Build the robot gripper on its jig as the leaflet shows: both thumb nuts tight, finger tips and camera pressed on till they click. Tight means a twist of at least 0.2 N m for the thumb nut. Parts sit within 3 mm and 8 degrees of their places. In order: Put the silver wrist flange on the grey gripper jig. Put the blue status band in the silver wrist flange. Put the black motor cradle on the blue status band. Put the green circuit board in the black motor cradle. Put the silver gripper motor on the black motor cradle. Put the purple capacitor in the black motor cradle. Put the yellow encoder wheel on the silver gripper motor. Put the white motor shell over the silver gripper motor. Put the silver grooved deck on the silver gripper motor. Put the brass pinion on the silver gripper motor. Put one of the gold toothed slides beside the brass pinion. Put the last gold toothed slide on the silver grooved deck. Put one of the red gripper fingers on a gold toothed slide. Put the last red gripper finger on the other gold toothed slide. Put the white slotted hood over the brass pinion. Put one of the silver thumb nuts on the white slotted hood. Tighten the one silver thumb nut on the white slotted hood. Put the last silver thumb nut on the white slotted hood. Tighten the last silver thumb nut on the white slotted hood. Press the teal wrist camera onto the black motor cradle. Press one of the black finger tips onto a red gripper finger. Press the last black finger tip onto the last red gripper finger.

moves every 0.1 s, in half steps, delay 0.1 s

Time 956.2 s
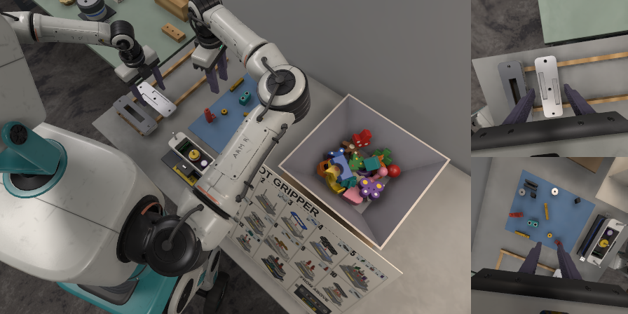C565 R474686397500600500454500411042e512614333 L412716413500600500568500573076e345621393

hold
hold
L502510498500498498500
L504522496e508504501
L502524498
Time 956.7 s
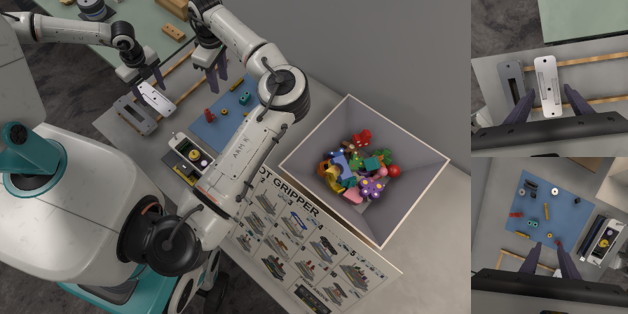C565 R474686397500600500454500411042e512614333 L413717412500600500567500574076e346621393

L500518500
L498512500
hold
hold
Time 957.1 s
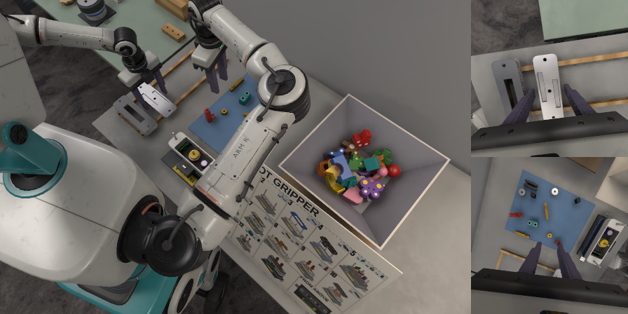C565 R474686397500600500454500411042e512614333 L413722412501600500567500574076e347623393

L500498500500500500460
L500498500500500500460
L500500500500500500460
L500500500500500500460
L500500500500500500490
